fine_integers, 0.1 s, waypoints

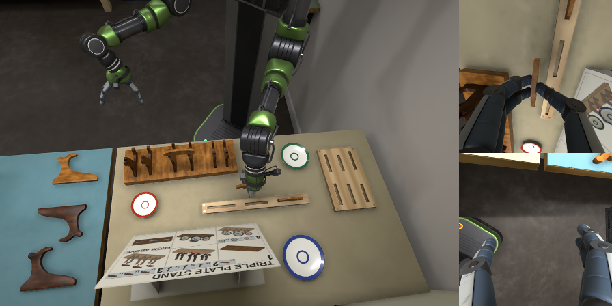R 487 -282 939, 33 -1 -94, 64 -73 23, 126, tips 0 -75 146, 12 74 147, -12 74 147. L 536 340 952, -8 -8 -99, 79 60 -11, 1, tips 0 7 144, 12 -11 146, -12 -11 146. Base. Camera 836 407 1759, -41 -21 -89, -52 86 4
48662,-28195,93894,27671,10917,4649,12610,0,-7485,14559,1151,7363,14674,-1152,7363,14674,53640,34030,95230,-13691,-27768,1617,107,0,743,14439,1152,-1089,14614,-1152,-1059,14638,0,0,0

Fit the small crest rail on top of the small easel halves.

48684,-28194,93894,27669,10916,4667,12610,0,-7483,14560,1151,7360,14675,-1152,7360,14675,50981,25719,100694,-13806,-27642,1771,22,0,-2129,12574,1151,1169,13463,-1152,1413,13368,-21,-14,-3
